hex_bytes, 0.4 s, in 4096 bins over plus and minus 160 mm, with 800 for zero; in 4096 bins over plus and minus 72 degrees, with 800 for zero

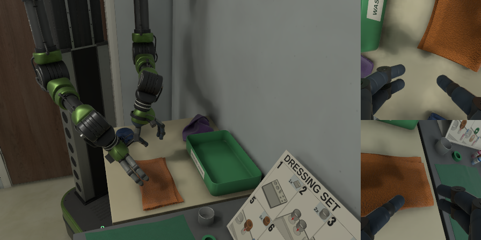R -110 666 759, 66 67 -33, 12 -52 -84, 46, tips 0 -32 146, 12 31 147, -12 31 147. L -93 658 975, 27 95 12, -82 30 -49, 45, tips 0 32 146, 12 -31 147, -12 -31 147. Base. Camera 1564, 1 50 86, 100 -2 0

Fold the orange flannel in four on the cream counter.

8C876381084592B3FBA1E80080080080080080080080080078B5CC8A07987D9763A3E800800800800800800800800800800800800
